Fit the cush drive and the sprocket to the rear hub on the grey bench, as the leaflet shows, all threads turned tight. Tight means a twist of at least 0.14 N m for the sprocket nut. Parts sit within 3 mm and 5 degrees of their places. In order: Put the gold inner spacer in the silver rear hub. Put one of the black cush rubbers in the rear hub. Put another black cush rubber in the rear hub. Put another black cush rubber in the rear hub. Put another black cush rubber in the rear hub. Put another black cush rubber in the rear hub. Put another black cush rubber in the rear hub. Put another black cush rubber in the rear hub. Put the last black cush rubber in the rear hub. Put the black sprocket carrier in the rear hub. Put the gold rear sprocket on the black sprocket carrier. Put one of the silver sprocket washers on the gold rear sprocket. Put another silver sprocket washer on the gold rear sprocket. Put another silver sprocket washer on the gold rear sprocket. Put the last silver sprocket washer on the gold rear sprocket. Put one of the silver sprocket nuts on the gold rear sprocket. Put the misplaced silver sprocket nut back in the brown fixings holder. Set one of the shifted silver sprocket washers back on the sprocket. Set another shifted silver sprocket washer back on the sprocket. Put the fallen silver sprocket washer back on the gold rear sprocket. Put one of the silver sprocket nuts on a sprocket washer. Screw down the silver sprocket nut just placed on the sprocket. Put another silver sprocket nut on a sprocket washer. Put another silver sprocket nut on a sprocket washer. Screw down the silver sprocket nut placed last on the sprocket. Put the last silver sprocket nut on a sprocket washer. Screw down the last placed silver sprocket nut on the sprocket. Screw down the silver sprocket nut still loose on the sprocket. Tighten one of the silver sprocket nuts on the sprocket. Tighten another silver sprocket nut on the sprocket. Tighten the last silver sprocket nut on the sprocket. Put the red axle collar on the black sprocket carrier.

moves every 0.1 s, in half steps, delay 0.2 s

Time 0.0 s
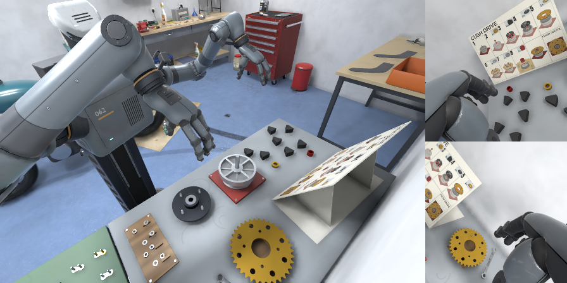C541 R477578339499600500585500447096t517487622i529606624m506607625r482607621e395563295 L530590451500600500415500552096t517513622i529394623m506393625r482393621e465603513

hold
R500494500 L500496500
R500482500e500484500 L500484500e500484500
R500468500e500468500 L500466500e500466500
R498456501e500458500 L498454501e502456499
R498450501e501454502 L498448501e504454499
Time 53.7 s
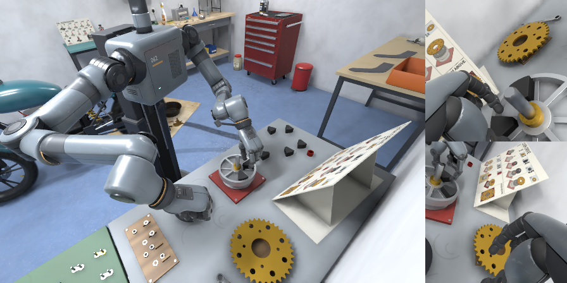C541 R479622316500600500597500523021t517521624i526572625m506544575r487540566e375577344 L524646384502600495449505586019t516478623i526429625m506456573r487459564e498622493

hold
L501478502t500507500i501494500
L503458505499502498500
L519454524502506493500
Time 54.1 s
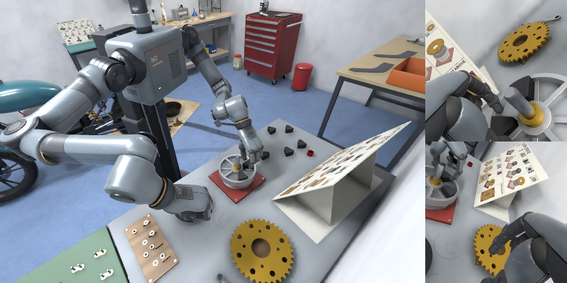C541 R479622316500600500597500523021t517521624i526572625m506544575r487540566e375577344 L524646384502600495449505586019t517478623i526429625m506456575r487460566e498622493

L537466546505508488500e530486535
L551494561507510486500e525488555
L556522570506512484500e514494569
L556536572506512482500e507496575
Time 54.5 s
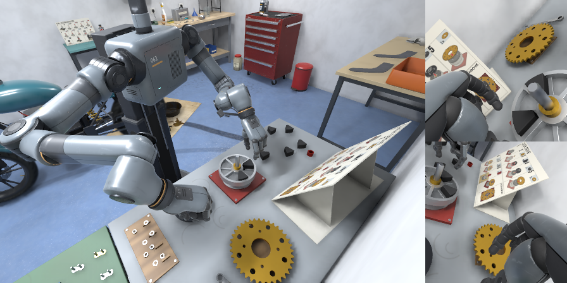C541 R478622315500600500597500523021t517521624i526572625m506544575r487540566e375577344 L529637391509600497453507588028t517484623i526423625m506456575r487460567e502619497

L553540569506510484500
L547546560504510484500
L538552548503508487500
L522550529502504493500
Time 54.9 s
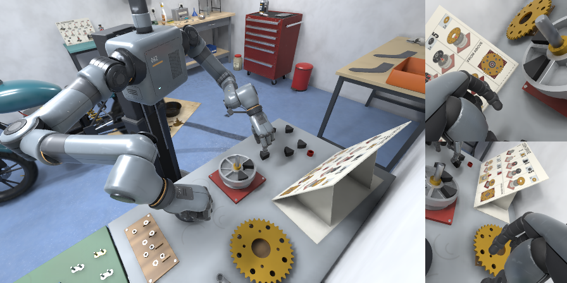C541 R479622316500600500597500523021t517521624i526572625m506544575r487540566e375577344 L542645406521598500462508592029t517485623i526423625m506456575r487460567e504618512

L509540512501502498500
L502522501
hold
hold
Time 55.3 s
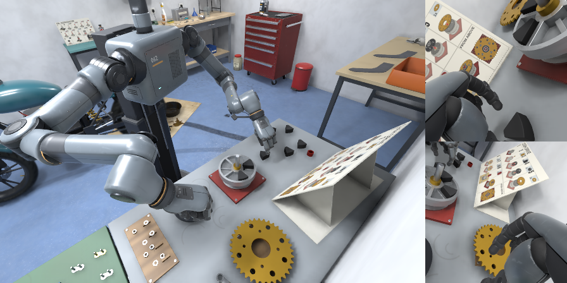C541 R479622316500600500597500523021t517521624i526572625m506544575r487540566e375577344 L547655412526597501465508593029t517485623i526423625m506456575r487460567e502619519

hold
L501512502500498500500t500497500i500502500
L501524502t500496500m500500499
L501528502500498500500t500493500i499506500m500500497r500500497
L500522500t500500501i500500501m500500501r500500501
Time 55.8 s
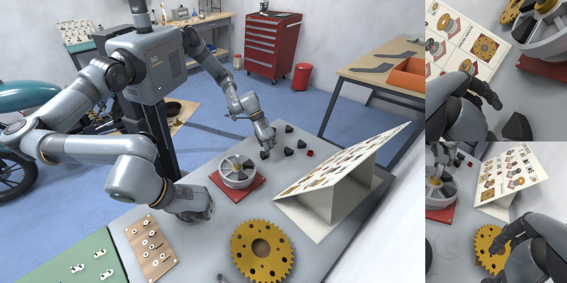C541 R479622316500600500597500523021t517521624i526572625m506544575r487540566e375577344 L547656412526597501465508593028t517484623i526423625m506456575r487460567e502619519

L500514500t501497500i500504500m500500499r500500499
Lt500502500i500499500m500500502r500500502
L500500500
Lr500500501
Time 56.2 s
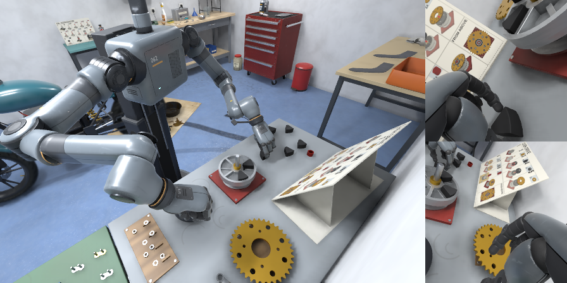C541 R479622316500600500597500523021t517521624i526572625m506544575r487540566e375577344 L547661412526597501464508593023t517481624i526426625m506456574r487460566e500620519

Lt500497500i500503500
L500500500t500495500i500505500
hold
Lt500496500i500505500
Lt500497500i500505500
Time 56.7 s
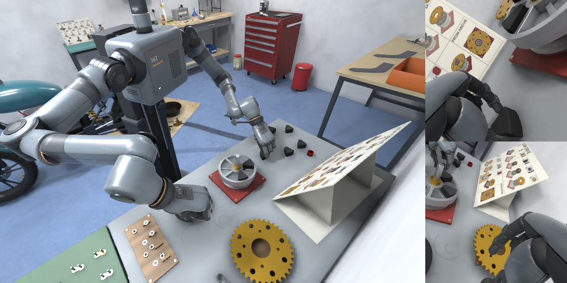C541 R479622316500600500597500523021t517521624i526572625m506544575r487540566e375577344 L547661412526597501464508593019t517478623i526430625m506456575r487460567e500620519

Lt500497500i500501500
Li500503499m500500499r500500499
Li500504499m500500497r500500497
Lt500496499i499506499
Lm500500497r500500497
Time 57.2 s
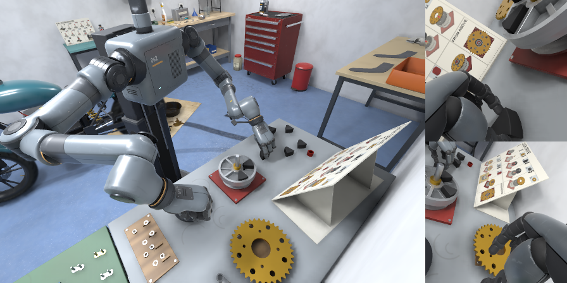C541 R479622316500600500597500523021t517521624i526572625m506544575r487540566e375577344 L547661412526597501464508593016t517476624i525432625m506456575r487460566e500620519

Lm500500497r500500497
Lm500500497
Lt501495499r500499498
L500496500m500500498
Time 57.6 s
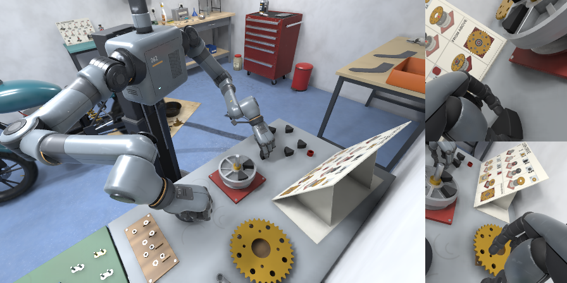C541 R479622316500600500597500523021t517521624i526572625m506544575r487540566e375577344 L547661412526597501464508593015t516476623i525433625m506456571r487460562e500620519

L498476501500502500500
L495454497500506500500r500500499
L483444492500518500500
L474442488500530500500m500500499
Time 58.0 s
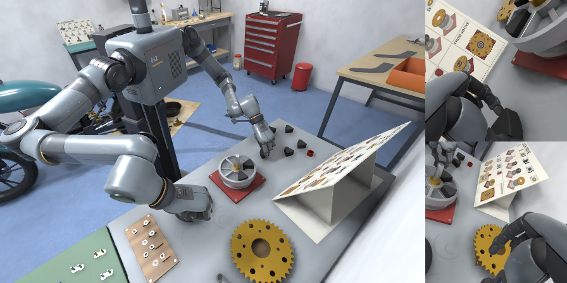C541 R479622316500600500597500523021t517521624i526572625m506544575r487540566e375577344 L546656411526597501466508594015t516476623i525433625m506456568r487459561e502619519

L469450485500534500500
L467460484500536500500t502494499i500507498r500499499
L467466484500536500500t502493499m500500499
L467466486501536502500m500500498r500499498
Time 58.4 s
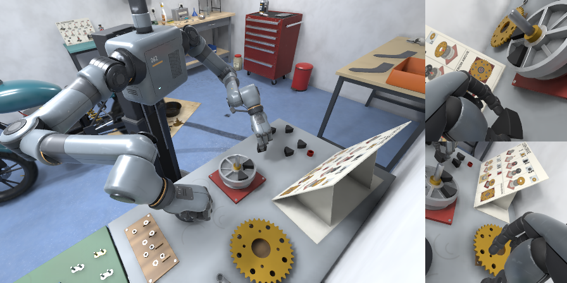C541 R479622316500600500597500523021t517521624i526572625m506544575r487540566e375577344 L540645408526596494490509599015t516476623i525433625m506456568r487459560e508613521

L467468486501536502500
L467468484500536500500t501493499
L466470482500536500500
L469470483501536502500
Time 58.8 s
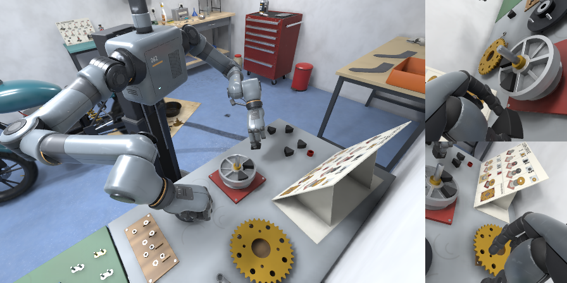C541 R479622316500600500597500523021t517521624i526572625m506544575r487540566e375577344 L533639405523597489514508599014t517475623i525433625m506456566r487458558e513608521

L469470483501536502500
L469470483498536501500
L467470484498536501500
L467470484501536502500
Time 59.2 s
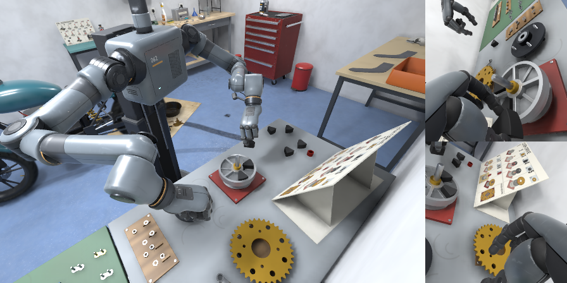C541 R479622316500600500597500523021t517521624i526572625m506544575r487540566e375577344 L526632400519597483540508591014t517475623i525433625m506456566r487458558e518602517

L466470482501536502500
L468470482500536500500
L468472482500536500500
L466476482500536500500
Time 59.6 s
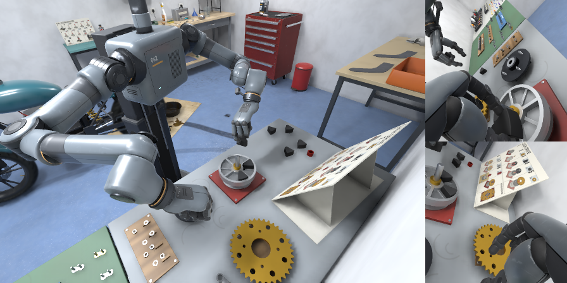C541 R479622316500600500597500523021t517521624i526572625m506544575r487540566e375577344 L518626396513597478564509577014t517475623i525433625m506456566r487458558e522598511

L466490482500534500500
L469510483501532502500
L480548489501522502500
L491576496500510500500
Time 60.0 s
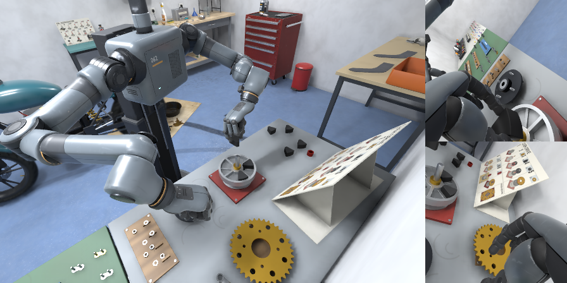C541 R479622316500600500597500523021t517521624i526572625m506544575r487540566e375577344 L511622392507597475582509557014t517475623i525433625m506456566r487458558e524594503

L496574501500504500500
L501554502
L500528500
L498508501
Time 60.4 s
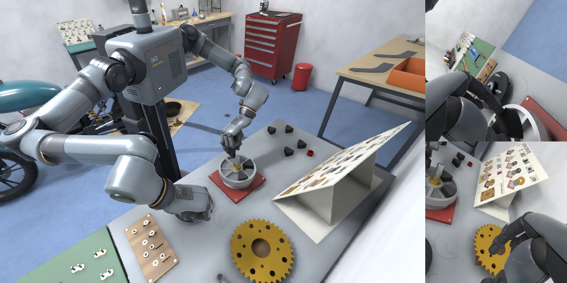C541 R479622316500600500597500523021t517521624i526572625m506544575r487540566e375577344 L509636391504597475586509550014t517475623i525433625m506456566r487458558e522599500

hold
hold
L504508499
L507516496498500499500
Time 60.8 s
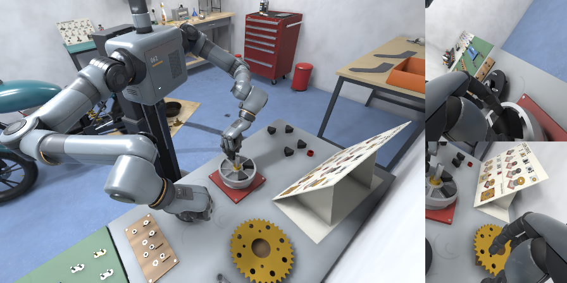C541 R479622316500600500597500523021t517521624i526572625m506544575r487540566e375577344 L508638391504597475586509550014t517475623i525433625m506456566r487458558e521600500

L503518497
L500516500
L500516500
L500514500
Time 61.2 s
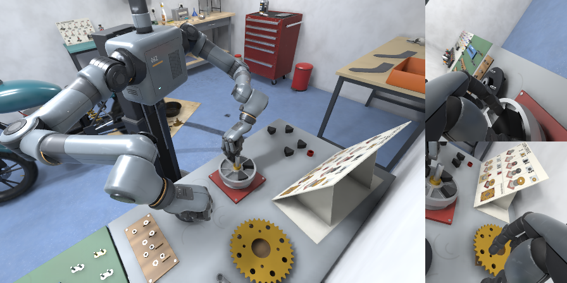C541 R479622316500600500597500523021t517521624i526572625m506544575r487540566e375577344 L509642390505596474586509550014t517475623i525433625m506456566r487458558e520601500

L500514500
L500514500
hold
hold
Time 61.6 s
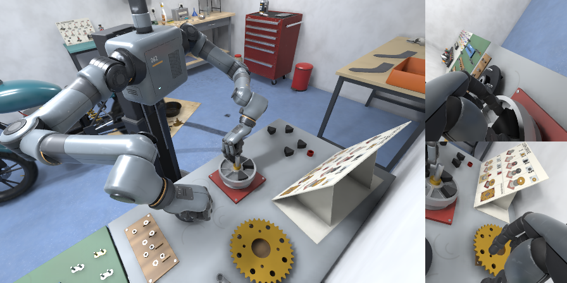C541 R479622316500600500597500523021t517521624i526572625m506544575r487540566e375577344 L509645390505596474586509550014t517475623i525433625m506456566r487458558e519602500

hold
Lt501496499i500503499
Lt500499500i500501500
Lt500501500i500499500
Lt500502500i500499500
Lt500503500i500498500
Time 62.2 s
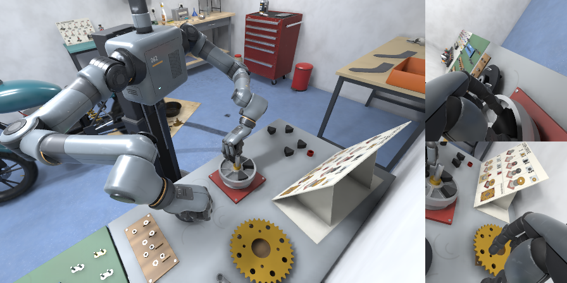C541 R479622316500600500597500523021t517521624i526572625m506544575r487540566e375577344 L509646390505596474586509550016t517476624i525432625m506456566r487458558e519603500

Lt500503500i500497500
Lt500504500i500495500m500500503r500501503
Lm500500506r500501505
Lm500500506r500501505
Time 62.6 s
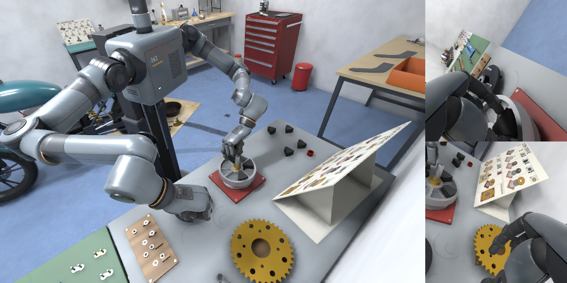C541 R479622316500600500597500523021t517521624i526572625m506544575r487540566e375577344 L509646390505596474586509550020t516479624i526430625m506456566r487458558e519603500

Lm500500506r500501505
Lr500501504
Lm500500503
hold
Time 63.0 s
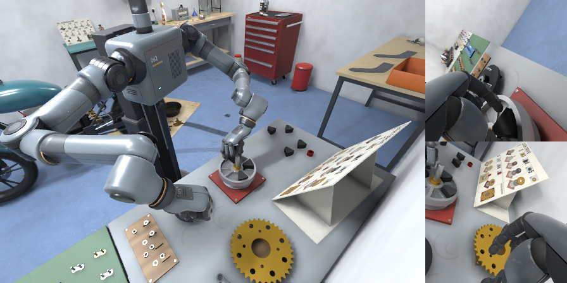C541 R479622316500600500597500523021t517521624i526572625m506544575r487540566e375577344 L509646390505596474586509550023t516481623i526427625m506456573r487459564e519603500

hold
L500474500t500503500i500496500
L500446500
L502418501500498500500
L507408504500494500500i500499500
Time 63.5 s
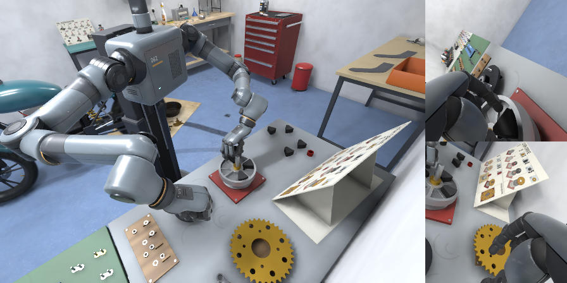C541 R479622316500600500597500523021t517521624i526572625m506544575r487540566e375577344 L509644390505596474586509550024t516482624i526426625m506456575r487460566e519602500

L519428509500482500500
L531458515501470502500
L535482516501464502500
L536498517500462500500e500498539
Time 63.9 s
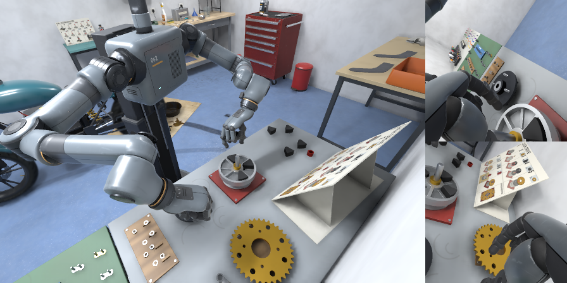C541 R478622316500600500597500523021t517521624i526572625m506544575r487540566e375577344 L512625392508596474581509558028t516484623i526423625m506456575r487460566e523596503

L536508517500462500500
L535510516500462500500
L533510514500464500500
L535512516500464500500
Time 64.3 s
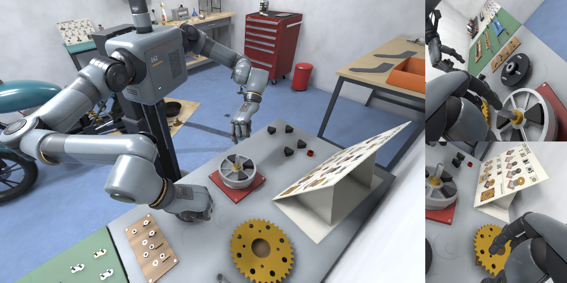C541 R479622316500600500597500523021t517521624i526572625m506544575r487540566e375577344 L520625396514596478561509579028t516484623i526423625m506456575r487460566e522597511

L536512517500462500500
L535512516500462500500
L535512516499464498500
L535512516499464498500
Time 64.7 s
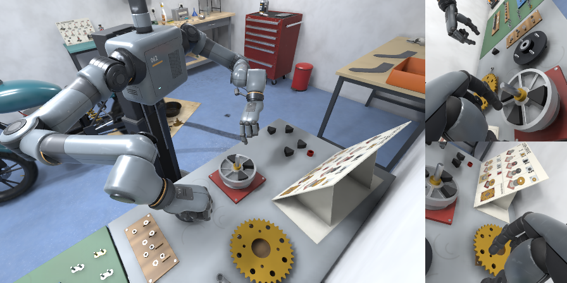C541 R479622316500600500597500523021t517521624i526572625m506544575r487540566e375577344 L527627399519597482540509591028t516484623i526423625m506456575r487460566e521599515

L535512516500462500500
L537512515502462499500
L537512515502464499500
L535512516500464500500
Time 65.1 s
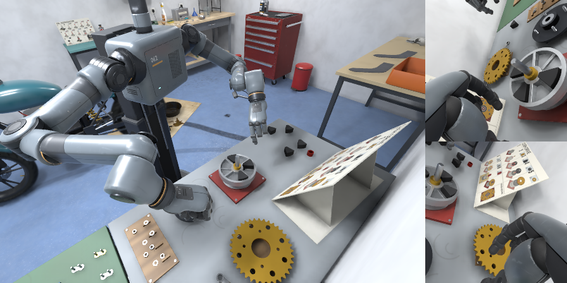C541 R479622316500600500597500523021t517521624i526572625m506544575r487540566e375577344 L536630403524597489509509599028t516484623i526423625m506456575r487460566e517604519

L535512516500462500500
L537512515499462498500
L537510515499464498500
L537512515502462499500
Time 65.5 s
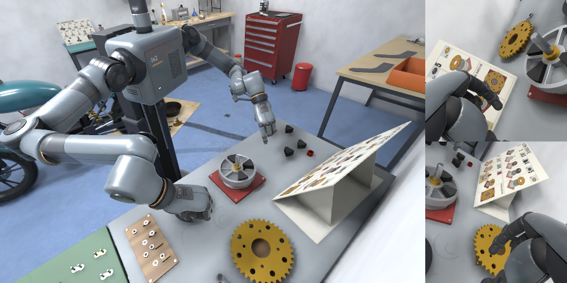C541 R479622316500600500597500523021t517521624i526572625m506544575r487540566e375577344 L544633406525597495484509598028t516484623i526423625m506456575r487460566e515607519

L537512515502462499500
L537512515500464500500
L537512515500464500500
L537512515502462499500
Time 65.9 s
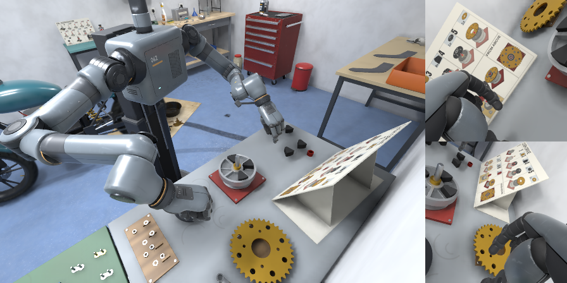C541 R479622316500600500597500523021t517521624i526572625m506544575r487540566e375577344 L552635410526597503457509590028t516484623i526423625m506456575r487460566e512610516

L535510516502462499500
L537510515499462498500
L537512515499464498500
L537512515500464500500
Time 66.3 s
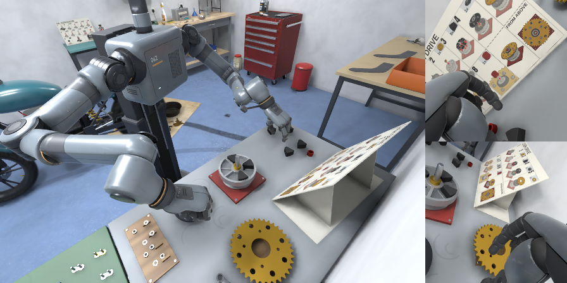C541 R479622316500600500597500523021t517521624i526572625m506544575r487540566e375577344 L561638414523597511430508571028t516484623i526423625m506456575r487460566e510613511

L539512515500464500500e504498474
L539510515500462500500e505496474
L538510517502462499500
L537512515502464499500
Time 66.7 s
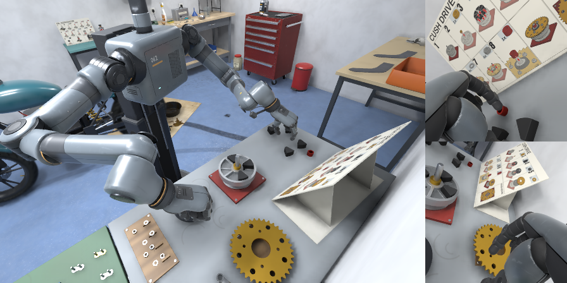C541 R479622316500600500597500523021t517521624i526572625m506544575r487540566e375577344 L568640417520597516415508552028t516484623i526423625m506456575r487460566e510613507

L540512516499464498500
L538510517499462498500
L537510515500464500500
L540512516500464500500
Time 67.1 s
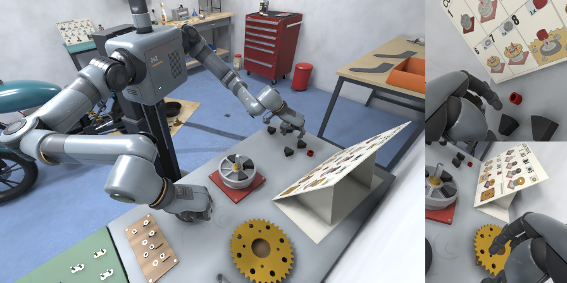C541 R479622316500600500597500523021t517521624i526572625m506544575r487540566e375577344 L576643421514597522404508526028t516484623i526423625m506456575r487460566e511613500

L540514516502462499500
L537516515502464499500
L537522515500464500500
L535530516499468498500
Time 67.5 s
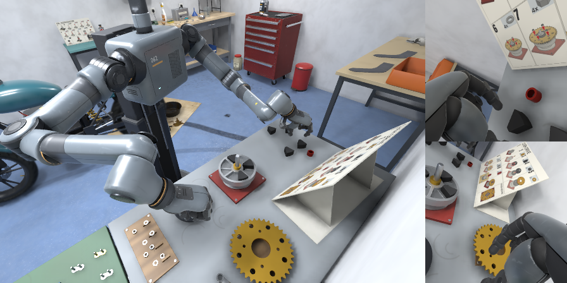C541 R479622316500600500597500523021t517521624i526572625m506544575r487540566e375577344 L585646425507597525400508498028t516484623i526423625m506456575r487460566e511610491

L523536510499478498500
L512536505500490500500
L505524503500496500500
hold
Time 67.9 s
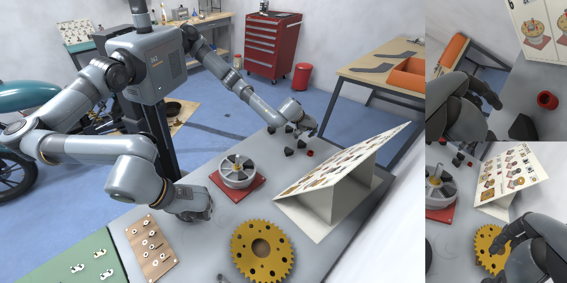C541 R479622316500600500597500523021t517521624i526572625m506544575r487540566e375577344 L591652428501597526404508475028t516484623i526423625m506456575r487460566e512606482

hold
hold
L496510501500498500500t501497500i500503500
L494522502500496500500t501496500i500504500m500500499
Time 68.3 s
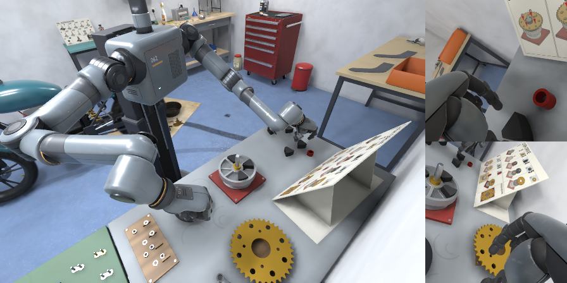C541 R479622316500600500597500523021t517521624i526572625m506544575r487540566e375577344 L592655428501597526404508473028t516484623i526423625m506456575r487460566e511606481

L496524501t501498500i500502500m500499500
L498520501t500497500i500503500m500500499
L498512501t499500500i500500499m500500501
L500506500i500499500
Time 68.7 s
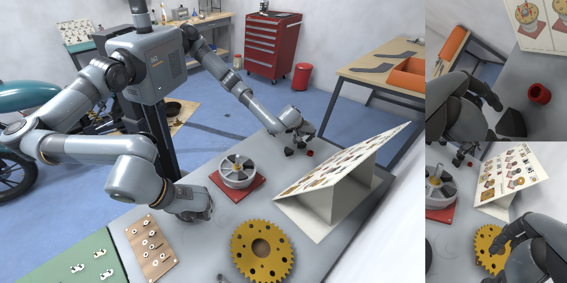C541 R479622316500600500597500523021t517521624i526572625m506544575r487540566e375577344 L591660429500597526405508471024t517481624i526426625m506456574r487460566e510607480

Lt500501500i500499500
hold
L500498500t501497500i500502500
Lt500495500i499505500
hold
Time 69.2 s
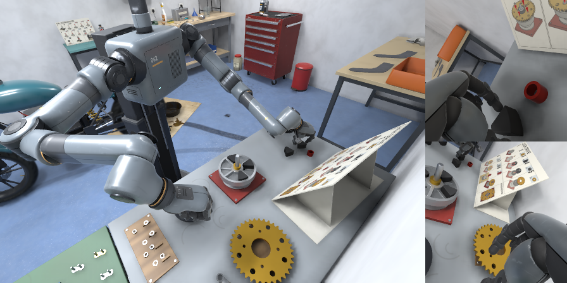C541 R479622316500600500597500523021t517521624i526572625m506544575r487540566e375577344 L591661428500597526405508471024t517481624i526426625m506456575r487460566e510607479

Lt500496500i500505500
Lt500496500i500505500
Lt500496500i500505500
Lt500501500i500501500
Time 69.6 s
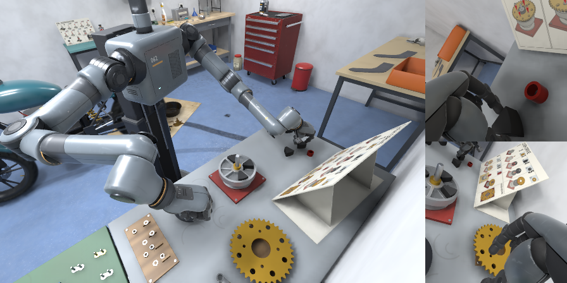C541 R479622316500600500597500523021t517521624i526572625m506544575r487540566e375577344 L591661429500597526405508471016t517476624i526431625m506456575r487460566e510607479

Lt501497499i500504499m500500499r500500499
Lt501495499i500505499m500500497r500500497
Lt501493499i500506499
Lm500500497r500500497
Lt500493499i499506499m500500497r500500497
Li499507498m500500497
